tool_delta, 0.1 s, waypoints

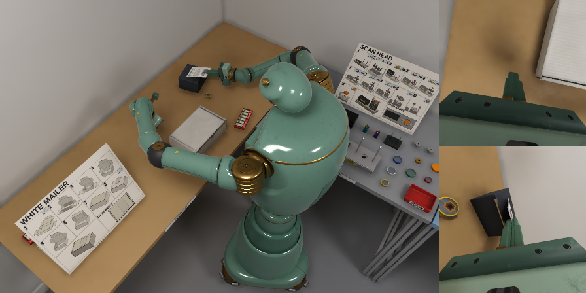R -53 1333 1447, -91 23 35, -21 -97 9, 0. L -289 1302 1089, 8 91 41, 80 19 -57, 0. Base. Camera 2301, 0 81 59, 100 0 0

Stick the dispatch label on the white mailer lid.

R503543474510500500500 L500501499 B500500500
